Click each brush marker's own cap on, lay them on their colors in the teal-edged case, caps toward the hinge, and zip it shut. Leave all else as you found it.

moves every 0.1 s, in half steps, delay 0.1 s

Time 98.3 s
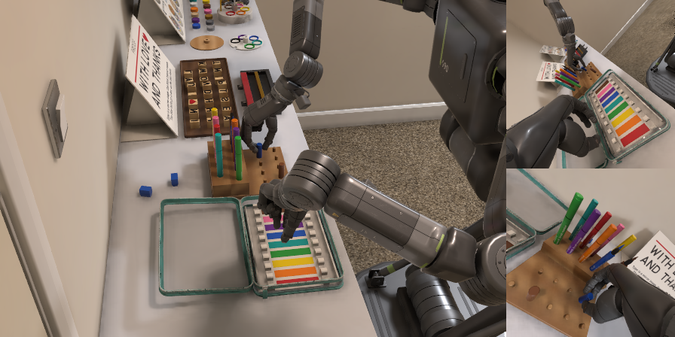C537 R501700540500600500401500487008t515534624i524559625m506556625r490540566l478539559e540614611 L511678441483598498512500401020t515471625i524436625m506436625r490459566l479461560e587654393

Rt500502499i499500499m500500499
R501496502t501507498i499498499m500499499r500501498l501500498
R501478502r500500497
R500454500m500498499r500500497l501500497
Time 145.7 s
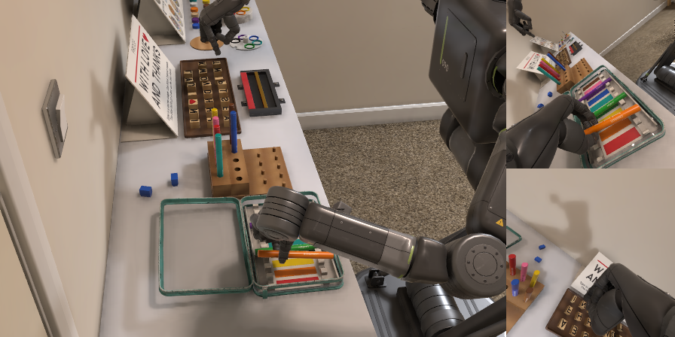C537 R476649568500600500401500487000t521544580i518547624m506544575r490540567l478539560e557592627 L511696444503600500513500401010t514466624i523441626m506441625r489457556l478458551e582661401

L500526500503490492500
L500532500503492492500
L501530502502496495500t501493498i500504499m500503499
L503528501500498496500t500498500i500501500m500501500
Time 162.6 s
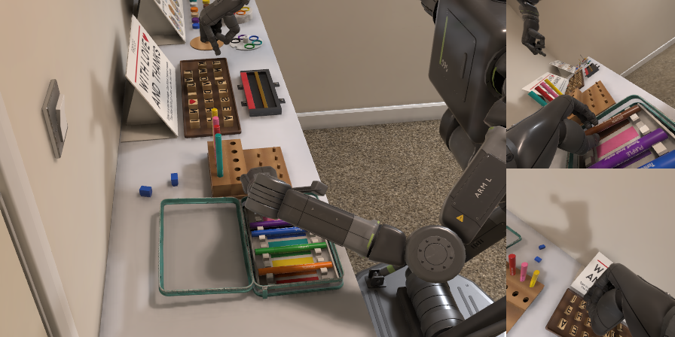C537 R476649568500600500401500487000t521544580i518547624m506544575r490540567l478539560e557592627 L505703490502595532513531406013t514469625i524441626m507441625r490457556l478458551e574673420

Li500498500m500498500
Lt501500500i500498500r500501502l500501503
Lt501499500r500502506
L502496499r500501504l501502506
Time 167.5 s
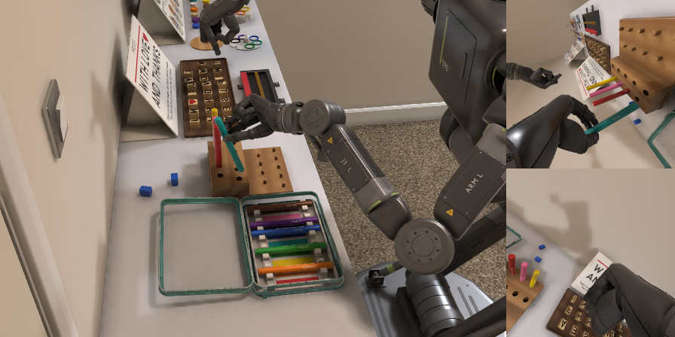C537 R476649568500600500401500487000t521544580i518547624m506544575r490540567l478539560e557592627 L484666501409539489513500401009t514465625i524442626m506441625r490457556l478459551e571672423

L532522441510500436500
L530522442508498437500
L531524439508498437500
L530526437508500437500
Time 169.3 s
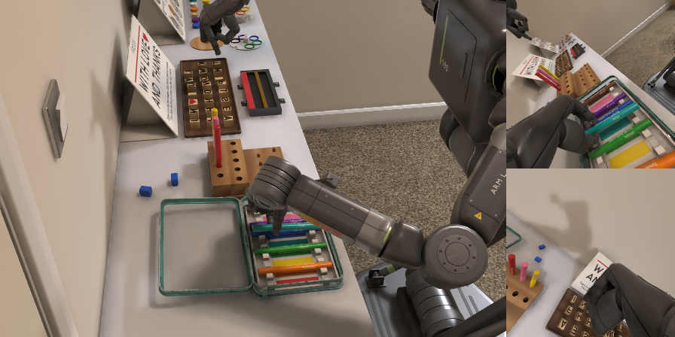C537 R476649568500600500401500487000t521544580i518547624m506544575r490540567l478539560e557592627 L508696463503600501513500401009t514465625i524442626m506441625r490457556l478459551e575662407

hold
hold
L503514501500498500500
L504530500499496503500t501493498i500505498m500503498
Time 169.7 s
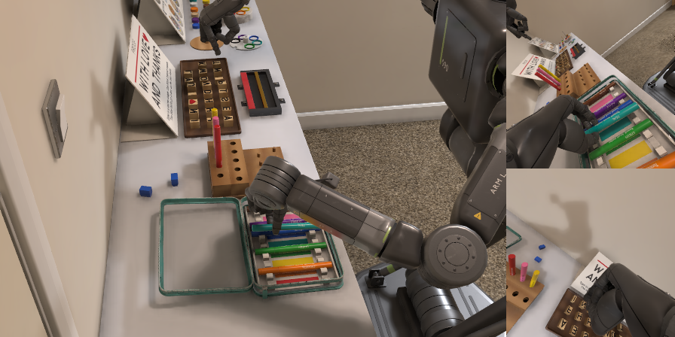C537 R476649568500600500401500487000t521544580i518547624m506544575r490540567l478539560e557592627 L508696464503600500513500401009t514465625i524442626m506441625r490457556l478459551e575662407

L504538500t500498499i500502499m500501499
L502530499t500501500i500499500m500499500
L502518499t500501500i499498500m500499500
Lt500501500i499497500m500498500
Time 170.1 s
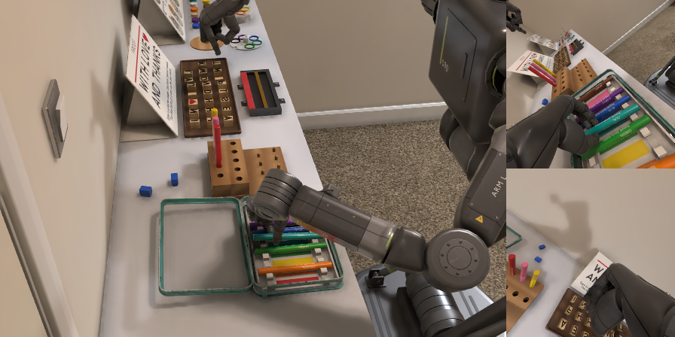C537 R476649568500600500401500487000t521544580i518547624m506544575r490540567l478539560e557592627 L508703464502600500515500401012t514467625i524441626m506440625r490457556l478459551e577665408

Lt500502500i500497500m500497500
Li500496500r500501501l500500501
Lt501501500i500498500m500499500r500503503l500501503
L501482502r500502506l501503504
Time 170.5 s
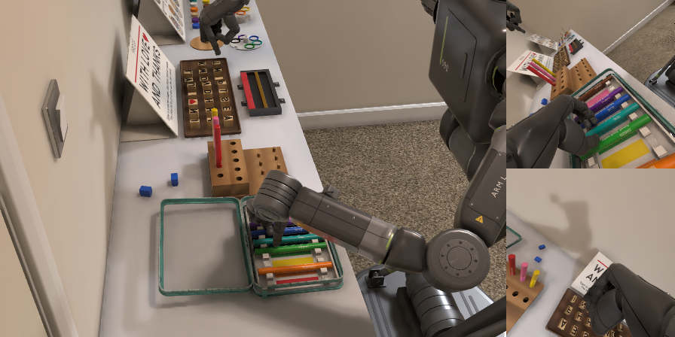C537 R476649568500600500401500487000t521544580i518547624m506544575r490540567l478539560e557592627 L508704464502600500514500401017t514469625i523437626m506437625r490458557l478459551e577665408

L502452504501500502500i500501500r500501506l501502505
L500432520498500514500t500502500i500499500m500499500r500500503
L498434547496500533500t500502500r500500502
L499448573492500550500r500500502l500500502
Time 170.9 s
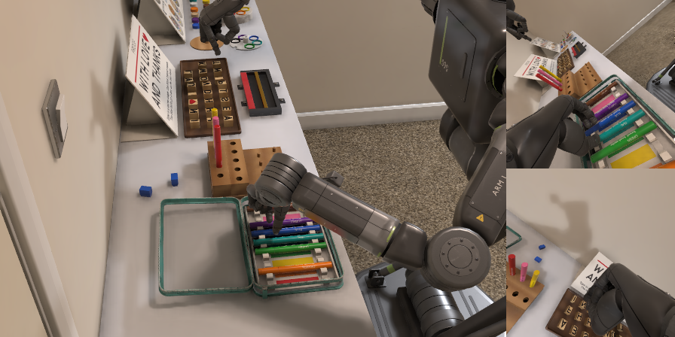C537 R476649568500600500401500487000t521544580i518547624m506544575r490540567l478539560e557592627 L508695466495600499515500401018t514470625i523436626m506437625r490459563l479461557e576663407

L499460587492500559500
L499468587492502563500r500500502l500500502
L499470587492502563500r500500502
L497472588492502563500
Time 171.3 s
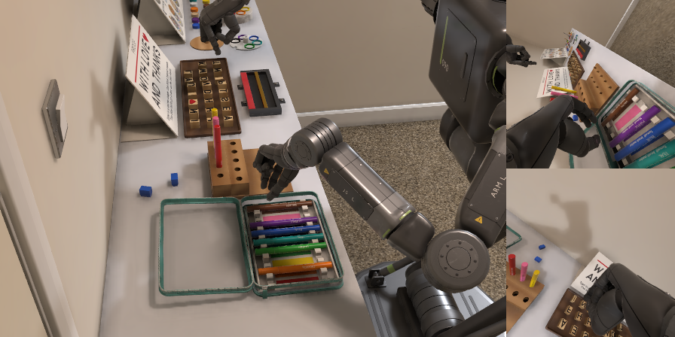C537 R476649568500600500401500487000t521544580i518547624m506544575r490540567l478539560e557592627 L506687483455589494514500401020t515471625i523436626m506436625r490460565l478461559e578666408

L496472586492500563500
L494472587490500564500e510558564
L494472587491500566500e517562574
L484480583492500563500e520558575
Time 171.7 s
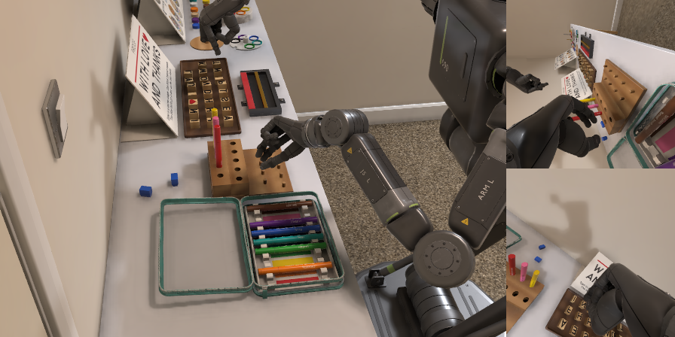C537 R476649568500600500401500487000t521544580i518547624m506544575r490540567l478539560e557592627 L503680501421561489513500401020t515471625i523436626m506436625r490460566l478461559e579675418

L468494577491500562500e520552577
L448512564492502554500e518542571
L434530544494502543500e513530560
L430536526495500531500e505518548
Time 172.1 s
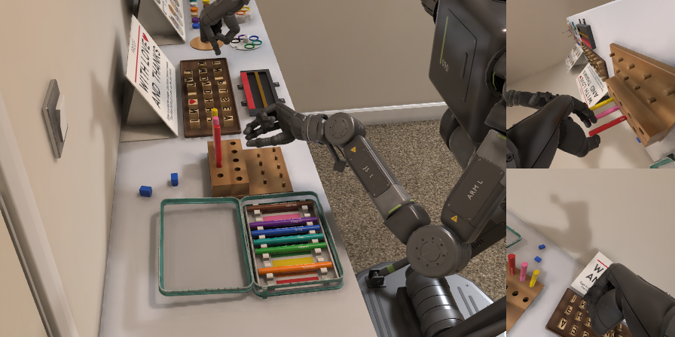C537 R476649568500600500401500487000t521544580i518547624m506544575r490540567l478539560e557592627 L494678516404525488513501401020t515471625i523436626m506436625r490460566l478461559e582686434

L434528511497500521500
L445516499497500512500
L453506493
L465500492t500494500i500506500m500505500
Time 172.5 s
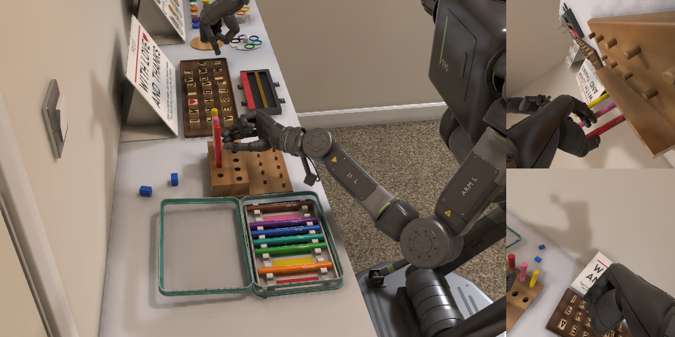C537 R476649568500600500401500487000t521544580i518547624m506544575r490540567l478539560e557592626 L482683519402512487513500401020t515471625i523436626m506436625r490460566l478461559e581688442

L481498493
Lt500494500i500507500m500505500
L499498498t500499499i500503499
Lt501494498i500503499m500502499r500500499
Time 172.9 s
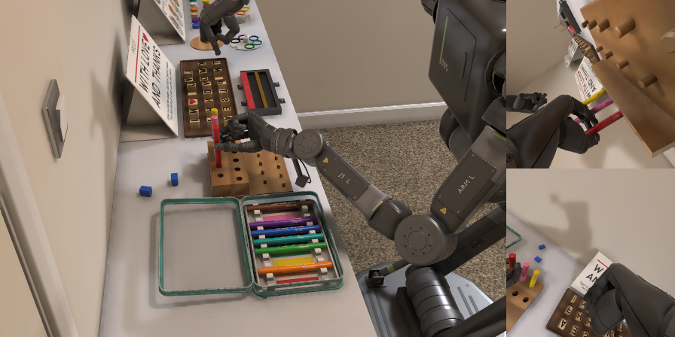C537 R476649568500600500401500487000t521544580i518547624m506544575r490540567l478539560e557592627 L478683518402512487513500401012t515467625i524441626m507440626r490460566l478461559e579686442

Lt501489497i499504498m500503498r500500497l501499498
Lt501489497
L503498496i499505498r500500497l501499497
Lm499504498r500500497
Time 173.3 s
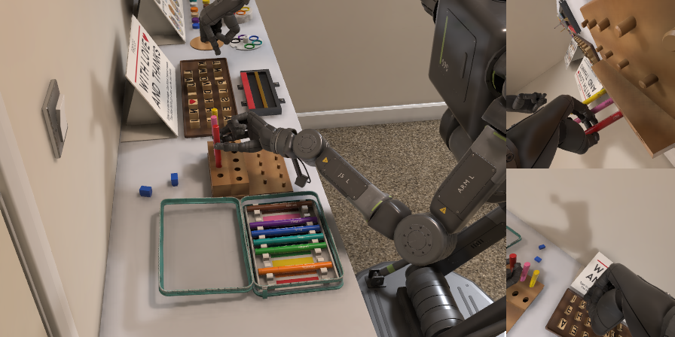C537 R476649568500600500401500487000t521544580i518547624m506544575r490540567l478539560e557592627 L478683518402512487513500401010t515465624i524441626m507440625r490459563l479460557e578686443

L503484496r500500497l500500498
L502460499r500500497l500500498
L502436499
L503422496m500504499r500499497l500499498
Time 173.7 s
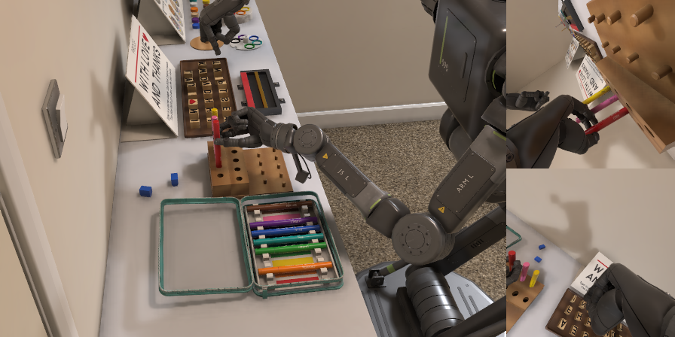C537 R476649568500600500401500487000t521544580i518547624m506544575r490540567l478539560e557592627 L478678518402512487513500401010t515465624i524441625m506441625r490460560l479460554e577685442

L509424481501500488500
L519436451502498472500
L531462424502494457500r500499498l500499498
L538490407503494446500
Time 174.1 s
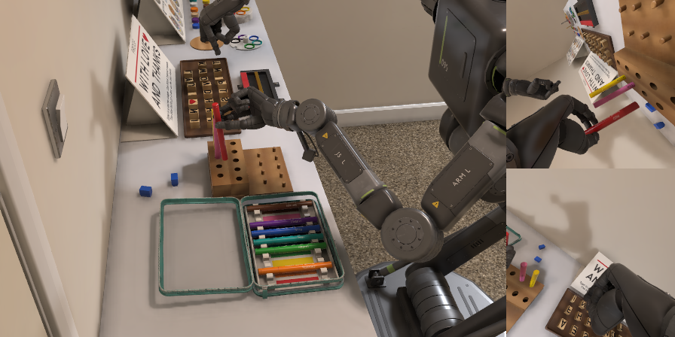C537 R476649568500600500401500487000t521544580i518547624m506544575r490540567l478539560e557592627 L480665512404524486514499401010t515465624i524441625m506440625r490459558l479459553e569677434

L540510402502494439500
L539518400502492437500
L539520400502492437500
L537520401503492437500
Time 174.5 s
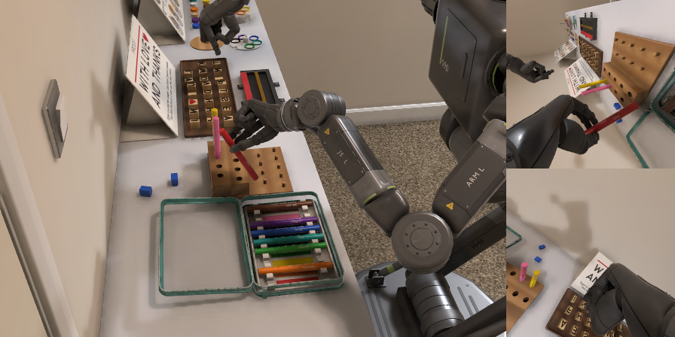C537 R476649568500600500401500487000t521544580i518547624m506544575r490540567l478539560e557592627 L489669493422560483517494402010t515465624i524441625m506440625r490458556l478458551e567666418

L535520400503492437500
L535520400504490438500
L535524395504492438500
L537530394502492439500
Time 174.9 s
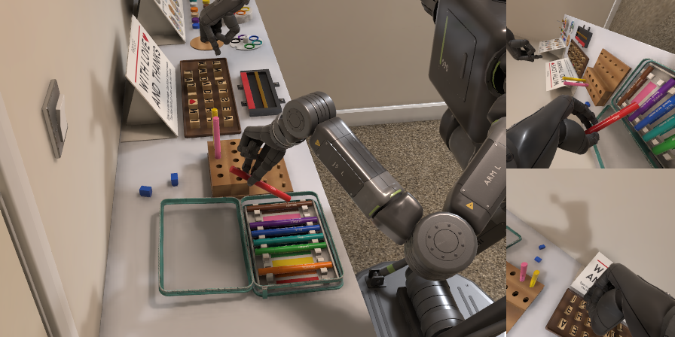C537 R476649568500600500401500487000t521544580i518547624m506544575r490540567l478539560e557592627 L496674475451585481518488402010t515465624i524441625m506440625r490458556l478458551e570657407

L536538397503494446500
L534546407504496456500
L531554415502498466500
L530558422501498473500
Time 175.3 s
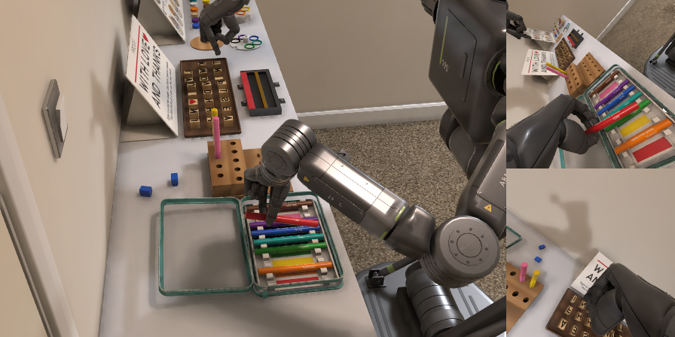C537 R476649568500600500401500487000t521544580i518547624m506544575r490540567l478539560e557592627 L506683452489598482516484403010t515465624i524441625m506440625r490458556l478458551e574653401

L527556430502498477500
L525550440502498481500
L517534457501500488500
L510516478
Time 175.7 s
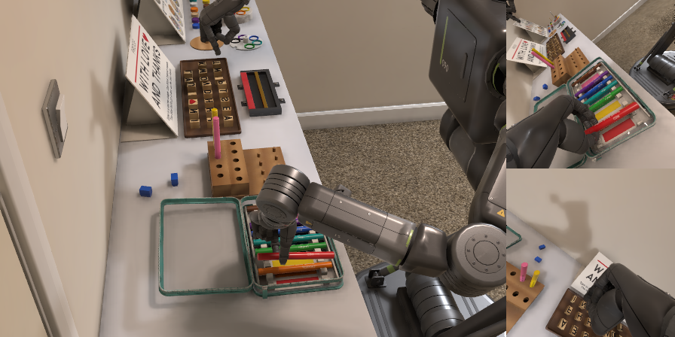C537 R476648568500600500401500487000t521544580i518547624m506544575r490540567l478539560e557592627 L511694439504599484515483403010t515465624i524441625m506440625r490458556l478458551e580653397

L503502496499500498500
hold
hold
hold
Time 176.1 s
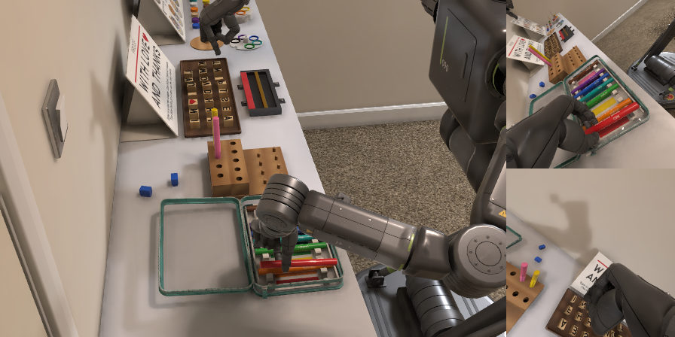C537 R476649568500600500401500487000t521544580i518547624m506544575r490540567l478539560e557592627 L512696437506598483514483403010t515465624i524441625m506440625r490458556l478458551e581654397

L504514503500500504500
L504530503499500507500t501494498i499504499m500504498r499499500
L505538502t500498500i500501500m500501500r500499500
L503532501t500501500i500499500m500499500r500501500
L503520501t500501500i500499500m500498500r500501500
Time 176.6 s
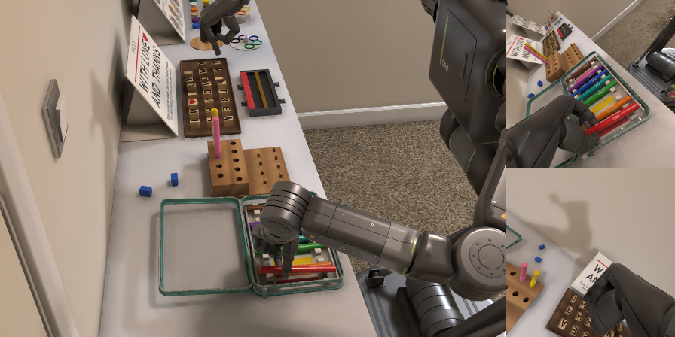C537 R476648568500600500401500487000t521544580i518547624m506544575r490540567l478539560e557592627 L512701438503598483515483403011t514466624i524441626m506441625r490457556l478458551e583655397

Lt500501500i500498500m500498500
Lt500501500i500498500m500498500
hold
Lm500498501
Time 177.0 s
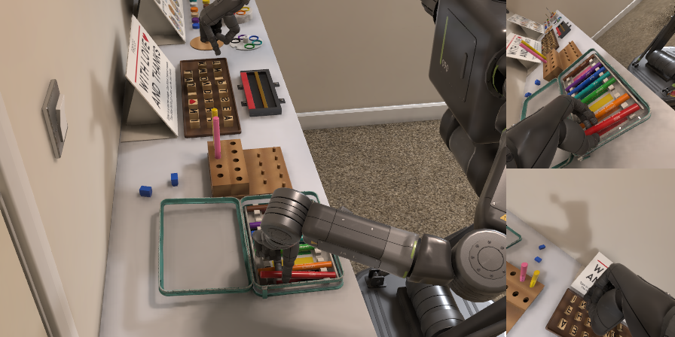C537 R476648568500600500401500487000t521544580i518547624m506544575r490540567l478539560e557592627 L512703438503598483515483403014t514468625i524439626m506439625r490458556l478458551e583656397

hold
L501496502
L501472502m500498500
L500444509501502502500t500501500i500499500m500497500
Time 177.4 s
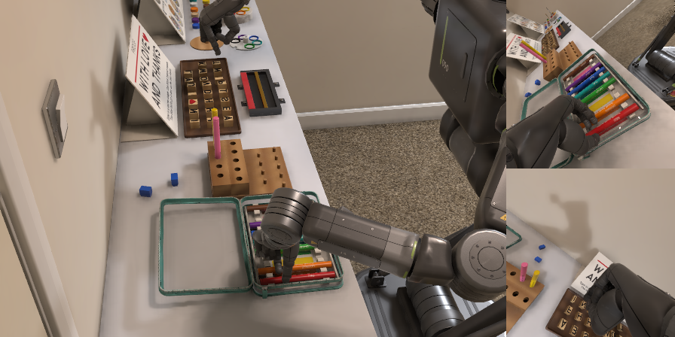C537 R476649568500600500401500487000t521544580i518547624m506544575r490540567l478539560e557592627 L512703438503598483515483403015t514468625i524438626m506438626r490458556l478458551e583656397

L497434541500502518500t500503500i500498500r500500503l500501503
L496444581500502533500t501502500m500499500r500501504
L495458611499504545500r500503504l501502506
L492466625500506551500r500501506l500501503
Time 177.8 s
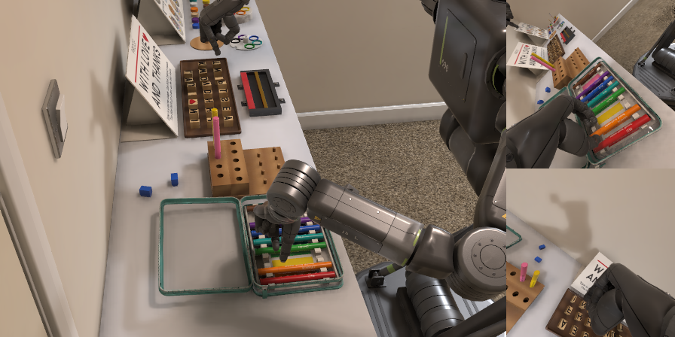C537 R476649567500600500401500487000t521544580i518547624m506544575r490540567l478539560e557592627 L511693446491598483515484402020t514470625i524436626m506435626r490459559l478459553e583655397

L491472632499506555500l500500503
L490474630500506557500l500500502
L490474630500506557500r500500502
L490474629499506558500
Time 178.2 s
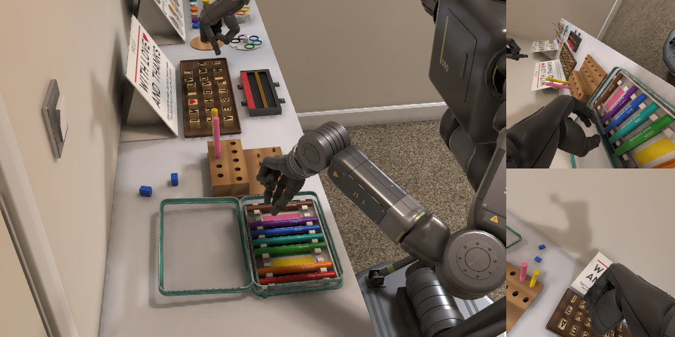C537 R476649568500600500401500487000t521544580i518547624m506544575r490540567l478539560e557592627 L507686472455588483517489402020t515470625i524436626m506435626r490460565l478460558e581662402

L491474628499506558500r500500501l500500501e484566583
L490474629500506557500
L490476629500506557500
L486480626498506556500l501501501
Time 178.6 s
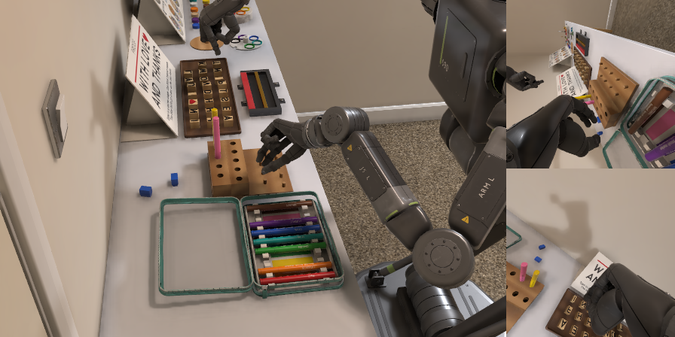C537 R476649568500600500401500487000t521544580i518547624m506544575r490540567l478539560e557592627 L504681495427567485516495401020t515470625i524436626m506435626r490460566l478460559e577674418

L472492610498504552500
L455508592496504548500
L439528564495502542500
L430538539495502536500
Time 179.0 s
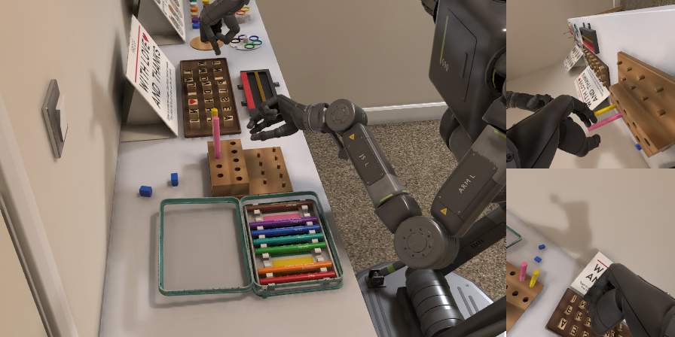C537 R476649568500600500401500487000t521544580i518547624m506544575r490540567l478539560e557592626 L497677522406532487513500401020t515470625i524436626m506435626r490460566l479461560e577684438

L432536519497502526500
L439526507496500515500
L448514498499500507500
L456506492t500497500i500503500m500503500
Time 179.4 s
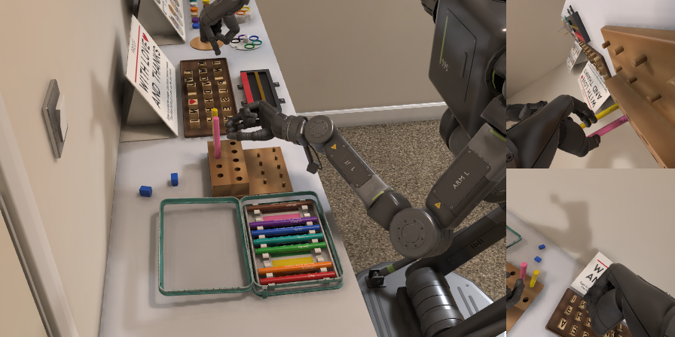C537 R476649568500600500401500487000t521544580i518547624m506544575r490540567l478539560e556592626 L485682528402514488512500401020t515470625i524436626m506435626r490460566l479461560e577686447

L472500493t500494500i500506500m500506500
L489500494i500506500
Lt500495500i500506500m500506500
Lt500497499i500502499m500502499
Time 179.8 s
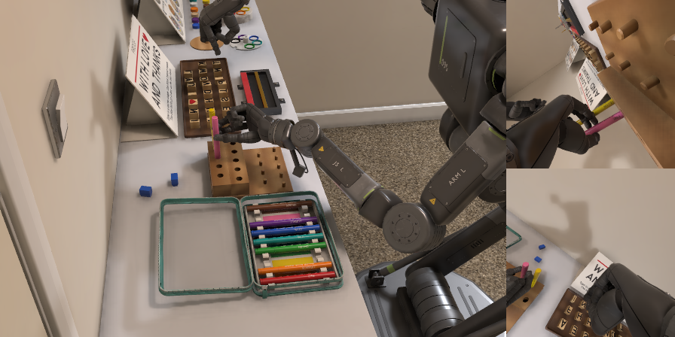C537 R476649568500600500401500487000t521544580i518547624m506544575r490540567l478539560e557592626 L477683528402512488512500401012t515467625i524440626m506440626r490460566l479461560e574685448

Lt501492497i499503498m500503498r500500499l500500499
Lt501489496i499504498m500503498r500500497l500500497
L501498497l501500497
Lm499504498r500500497
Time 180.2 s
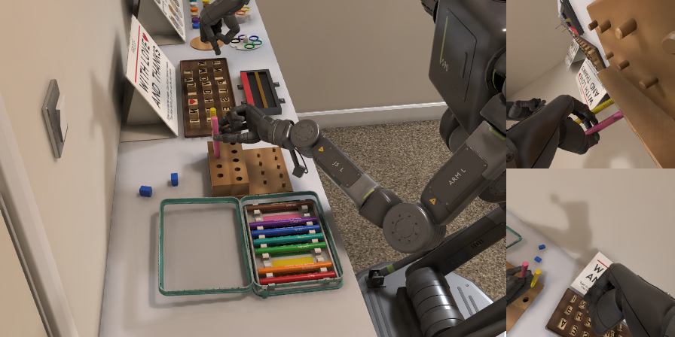C537 R476649568500600500401500487000t521544580i518547624m506544575r490540567l478539560e557592627 L477683527402512488512500401010t515466624i524441625m507441625r490460565l479461559e574685448

Li499505498r500500497l501499497
L503498496r500500497
hold
Li499505499r500500497l500500498
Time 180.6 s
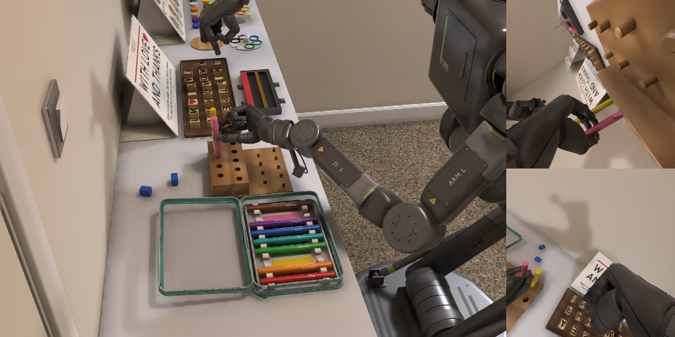C537 R476649568500600500401500487000t521544580i518547624m506544575r490540567l478539560e557592626 L477683527402512488512500401009t515465624i524441625m506441625r490460561l479460555e574685448

hold
hold
L501472497r499499498l500499498
L501444497
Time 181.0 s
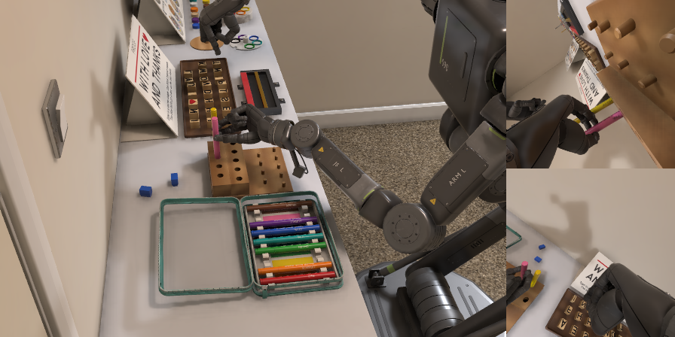C537 R476649568500600500401500487000t521544580i518547624m506544575r490540567l478539560e557592626 L477683527402512488512500401010t515465624i524441626m506441625r491460558l479460553e574685448

L502422499
L505420496501500497500r500498499l500499499
L512430479502500481500
L523450460504500461500
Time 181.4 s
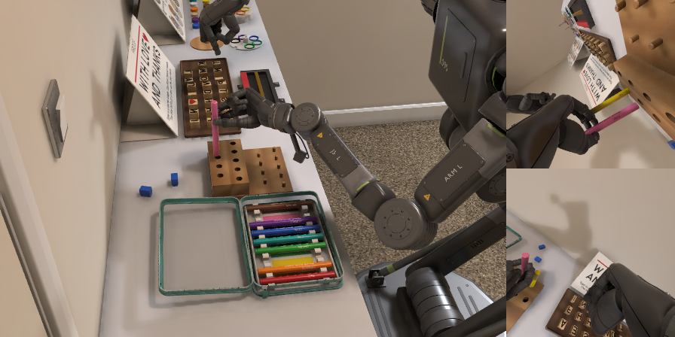C537 R476649568500600500401500487000t521544580i518547624m506544575r490540567l478539560e557592626 L477670527402513488512500401009t515465624i524441626m506441625r490459557l478459551e568679445

L532478450506500446500
L536504445508500441500
L535518444509500438500
L534520444508500437500
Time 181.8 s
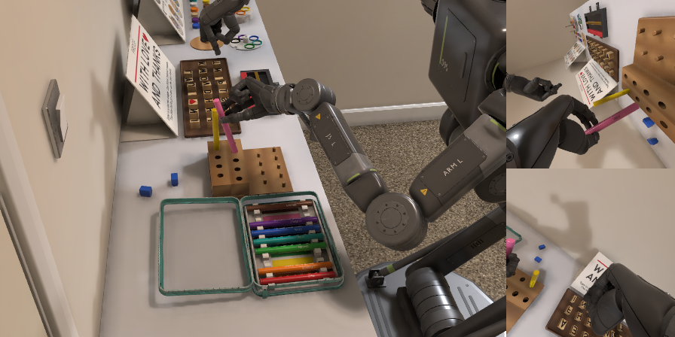C537 R476649568500600500401500487000t521544580i518547624m506544575r490540567l478539560e557592627 L483666518411544489513500401009t515465624i524441626m506441625r490458556l478458551e561669435

L531520444510498436500
L531520444510498436500
L530522442510498436500
L531526439508500437500
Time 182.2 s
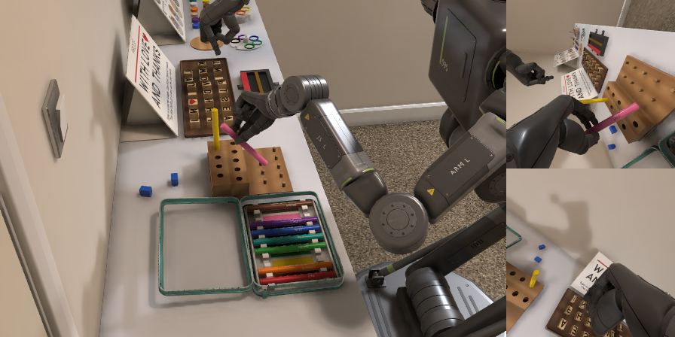C537 R476649568500600500401500487000t521544580i518547624m506544575r490540567l478539560e557592627 L490672507438578492513500401009t515465624i524441626m506441625r490458556l478458551e559663427

L532536436509500438500
L534548436508500441500
L536564437507498448500
L534572440506498457500
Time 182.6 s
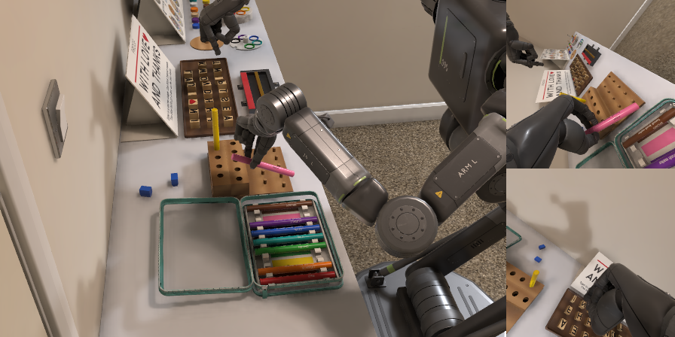C537 R476649568500600500401500487000t521544580i518547624m506544575r490540567l478539560e557592627 L498681495477597497512500401009t515465624i524441626m506441625r490458556l478458551e561660421

L530568451504500467500
L523556460502500477500
L516532477501500488500
hold
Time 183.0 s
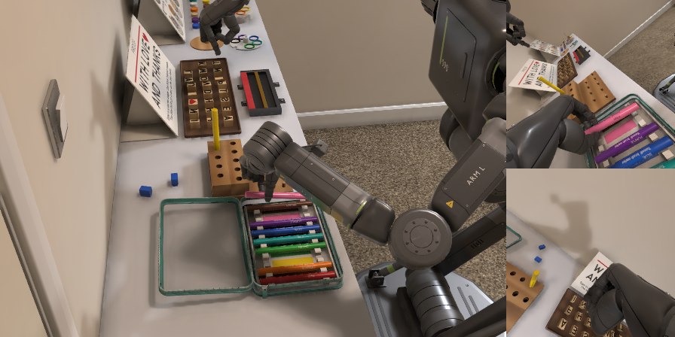C537 R476649568500600500401500487000t521544580i518547624m506544575r490540567l478539560e557592627 L505694484502600500513500401009t515465624i524441626m506441625r490458556l478458551e566664418

hold
hold
hold
Lt500491498i499506498r500499500
L500498500
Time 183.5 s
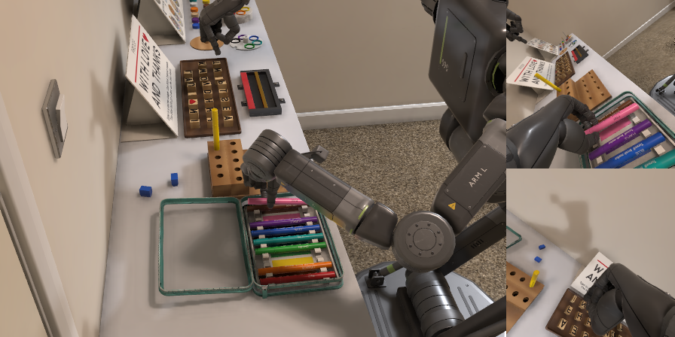C537 R476649568500600500401500487000t521544580i518547624m506544575r490540567l478539560e557592627 L506696483503600501513500401009t515465624i524441626m506441625r490458556l478458551e567664417

hold
hold
hold
L505516502500496504500
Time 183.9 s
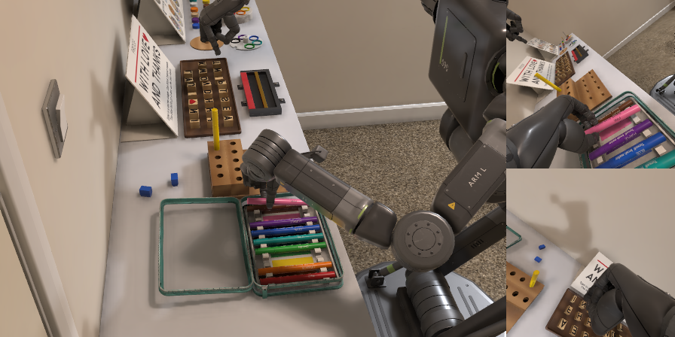C537 R476649568500600500401500487000t521544580i518547624m506544575r490540567l478539560e557592627 L505696484503600500513500401010t514466625i524442625m506441625r490457556l478458551e567664418

L505532502500492509500t501493498i499504499m500503499
L505540502500494509500t500498500i500501500m500501500
L503532501t500501500i500499500m500499500
L502518499t500501500i500499500m500499500
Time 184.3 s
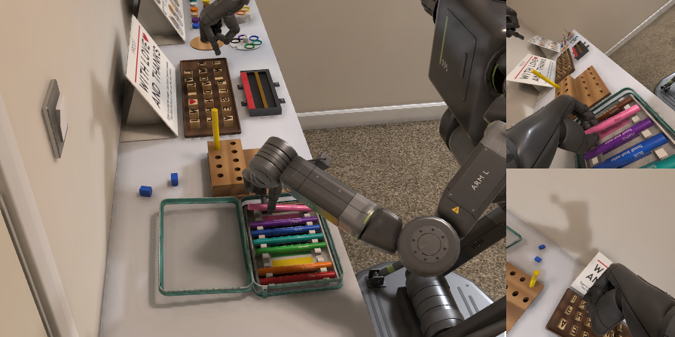C537 R476649568500600500401500487000t521544580i518547624m506544575r490540567l478539560e557592627 L506701484499600500516500401010t514466625i524442626m506441625r490457556l478458551e570667417

L502506499500498500500t500502500i500498500m500498500
Lt500502500i500497500m500497500
Lt500502500r500500501l500500501
Lm500499500r500501502l500501504
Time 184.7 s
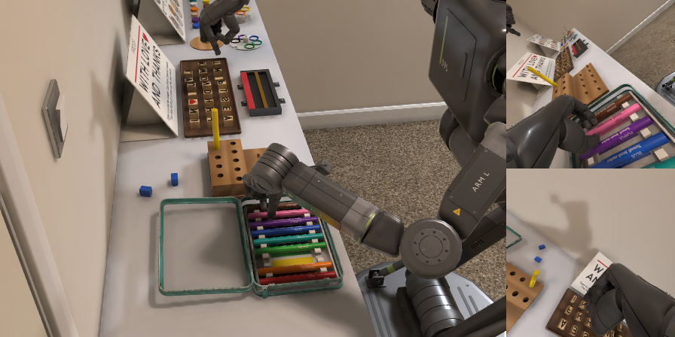C537 R476649568500600500401500487000t521544580i518547624m506544575r490540567l478539560e557592627 L506704484498600500517500402015t514469625i524439626m506438625r490457556l478458551e571668417

Lt501500500m500501500r500502506l501503504
L503480501r500501504l500501504
L501452502499500503500l500500503
L500432518498502514500t500501500i500498500m500498500r500502503l500500503
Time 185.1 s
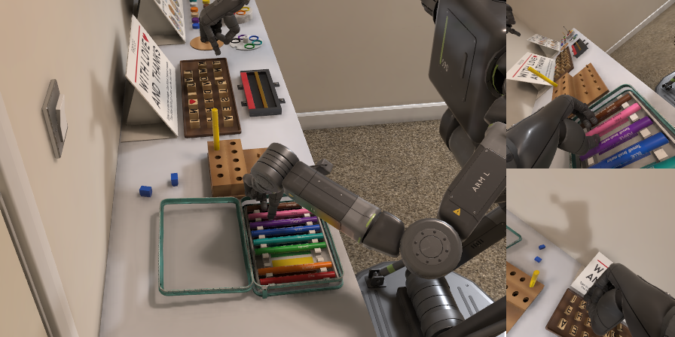C537 R476649568500600500401500487000t521544580i518547624m506544575r490540567l478539560e557592627 L506703484498600500517500402017t515469625i524438626m506438625r490459561l478461555e570667417

L499434545496502533500r500502504
L499446569492502548500l500500502
L501458581491502557500l501500501
L500466584491502562500r500499501l501500501
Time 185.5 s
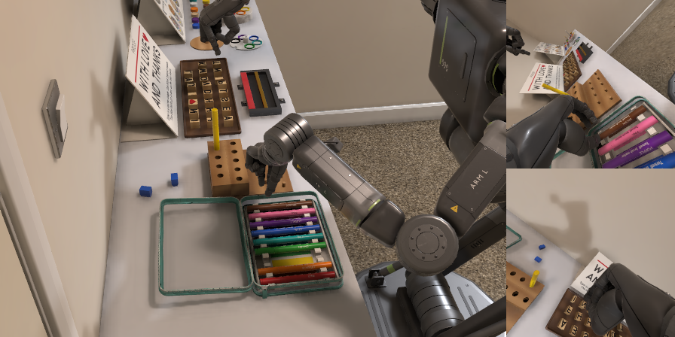C537 R476649568500600500401500487000t521544580i518547624m506544575r490540567l478539560e557592627 L505691492479598497516500401019t515470625i524436626m506436625r490461565l478461558e568666417

L499470582491502562500
L496472581491502562500
L496472581490502564500
L496472581490502564500
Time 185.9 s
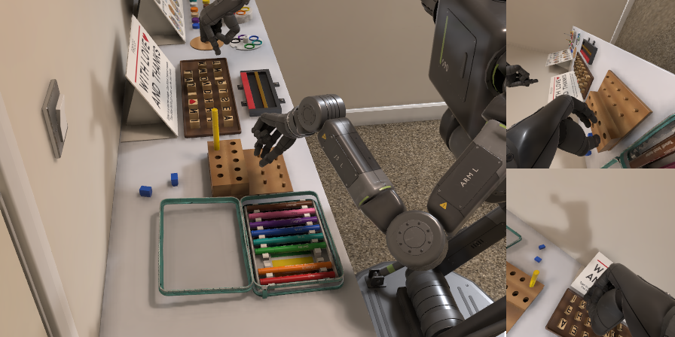C537 R476649568500600500401500487000t521544580i518547624m506544575r490540567l478539560e557592627 L502684509440580492515501401020t515470625i524436626m506436626r490460566l479460559e567671425

L494472582491502562500
L485480580491502562500
L468496573490502560500
L448514560492502553500
